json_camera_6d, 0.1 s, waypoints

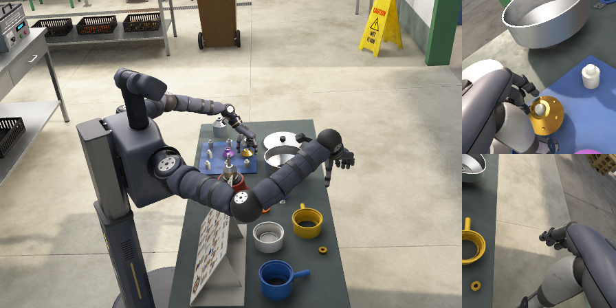R 343 67 1608, 7 83 56, 51 -51 69, 96, tips 15 -12 123, 21 106 124, 4 106 125, -13 107 122, -28 104 102. L 80 -12 2374, 1 95 33, -95 -9 29, 47, tips 15 -4 125, 15 -89 126, 6 -43 74, -10 -40 66, -21 -39 60. Base. Camera 1336, -7 -83 -55
{"right": {"position": [0.343, 0.067, 1.608], "rotation": [-0.857, -0.237, 0.457, 0.510, -0.508, 0.694], "gripper": 0.096, "thumb": [0.015, -0.012, 0.123], "index": [0.021, 0.106, 0.124], "middle": [0.004, 0.106, 0.125], "ring": [-0.013, 0.107, 0.122], "little": [-0.028, 0.104, 0.102]}, "left": {"position": [0.080, -0.012, 2.374], "rotation": [-0.304, 0.312, -0.900, -0.952, -0.093, 0.290], "gripper": 0.047, "thumb": [0.015, -0.004, 0.125], "index": [0.015, -0.089, 0.126], "middle": [0.006, -0.043, 0.074], "ring": [-0.010, -0.040, 0.066], "little": [-0.021, -0.039, 0.060]}, "base": [0.000, 0.000, 0.000]}

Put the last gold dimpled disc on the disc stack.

{"right": {"position": [0.343, 0.066, 1.608], "rotation": [-0.863, -0.226, 0.451, 0.499, -0.518, 0.695], "gripper": 0.096, "thumb": [0.015, -0.012, 0.123], "index": [0.021, 0.106, 0.124], "middle": [0.004, 0.106, 0.125], "ring": [-0.013, 0.107, 0.122], "little": [-0.028, 0.104, 0.102]}, "left": {"position": [0.080, -0.012, 2.373], "rotation": [-0.304, 0.313, -0.900, -0.953, -0.094, 0.290], "gripper": 0.043, "thumb": [0.015, -0.009, 0.125], "index": [0.015, -0.087, 0.126], "middle": [0.006, -0.043, 0.073], "ring": [-0.010, -0.040, 0.066], "little": [-0.021, -0.039, 0.060]}, "base": [0.000, 0.000, 0.001]}
